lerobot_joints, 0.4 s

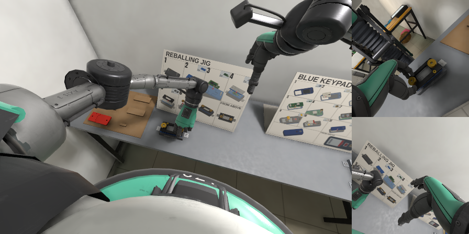R joints 76 48 -68 129 -127 95 -108, 419 -101 391, 0 0 -100, 100 0 0, 96, tips 15 -12 123, 21 106 124, 4 106 125, -13 107 122, -28 104 102. L joints 64 8 -102 51 99 -93 -147, 382 75 56, 0 1 -100, 98 -19 0, 28, tips 15 -26 124, 24 -69 125, 5 -69 125, -10 -43 56, -22 -42 51. Torso joints 441. Base. Camera 68 17 666, 51 13 -85, 25 -97 0
{"right_j1.pos": 76.0, "right_j2.pos": 48.3, "right_j3.pos": -68.4, "right_j4.pos": 128.5, "right_j5.pos": -126.8, "right_j6.pos": 94.6, "right_j7.pos": -107.8, "right_grip.pos": 100, "right_thumb_x.pos": 14.9, "right_thumb_y.pos": -12.0, "right_thumb_z.pos": 123.1, "right_index_x.pos": 21.1, "right_index_y.pos": 105.6, "right_index_z.pos": 124.2, "right_middle_x.pos": 3.9, "right_middle_y.pos": 106.3, "right_middle_z.pos": 125.3, "right_ring_x.pos": -12.6, "right_ring_y.pos": 106.7, "right_ring_z.pos": 121.6, "right_little_x.pos": -28.2, "right_little_y.pos": 104.4, "right_little_z.pos": 102.2, "left_j1.pos": 63.8, "left_j2.pos": 8.0, "left_j3.pos": -102.2, "left_j4.pos": 50.8, "left_j5.pos": 99.2, "left_j6.pos": -92.9, "left_j7.pos": -146.9, "left_grip.pos": 29, "left_thumb_x.pos": 15.0, "left_thumb_y.pos": -26.5, "left_thumb_z.pos": 123.6, "left_index_x.pos": 24.1, "left_index_y.pos": -68.7, "left_index_z.pos": 125.4, "left_middle_x.pos": 5.4, "left_middle_y.pos": -69.2, "left_middle_z.pos": 124.9, "left_ring_x.pos": -10.4, "left_ring_y.pos": -43.0, "left_ring_z.pos": 55.9, "left_little_x.pos": -22.1, "left_little_y.pos": -42.0, "left_little_z.pos": 51.3, "t1.pos": 440.7, "forward.pos": 0.0, "left.pos": 0.0, "turn_left.pos": 0.0}

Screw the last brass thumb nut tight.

{"right_j1.pos": 76.2, "right_j2.pos": 48.3, "right_j3.pos": -68.3, "right_j4.pos": 128.5, "right_j5.pos": -126.6, "right_j6.pos": 94.8, "right_j7.pos": -107.8, "right_grip.pos": 100, "right_thumb_x.pos": 14.9, "right_thumb_y.pos": -12.0, "right_thumb_z.pos": 123.1, "right_index_x.pos": 21.1, "right_index_y.pos": 105.6, "right_index_z.pos": 124.3, "right_middle_x.pos": 3.9, "right_middle_y.pos": 106.3, "right_middle_z.pos": 125.3, "right_ring_x.pos": -12.6, "right_ring_y.pos": 106.7, "right_ring_z.pos": 121.6, "right_little_x.pos": -28.2, "right_little_y.pos": 104.3, "right_little_z.pos": 102.2, "left_j1.pos": 58.8, "left_j2.pos": 25.7, "left_j3.pos": -92.4, "left_j4.pos": 66.0, "left_j5.pos": 107.7, "left_j6.pos": -72.3, "left_j7.pos": -108.3, "left_grip.pos": 35, "left_thumb_x.pos": 15.5, "left_thumb_y.pos": -23.0, "left_thumb_z.pos": 124.3, "left_index_x.pos": 23.2, "left_index_y.pos": -71.3, "left_index_z.pos": 125.3, "left_middle_x.pos": 6.2, "left_middle_y.pos": -72.0, "left_middle_z.pos": 125.1, "left_ring_x.pos": -10.3, "left_ring_y.pos": -40.2, "left_ring_z.pos": 65.2, "left_little_x.pos": -21.0, "left_little_y.pos": -39.5, "left_little_z.pos": 58.3, "t1.pos": 439.5, "forward.pos": -0.1, "left.pos": 0.0, "turn_left.pos": 0.0}
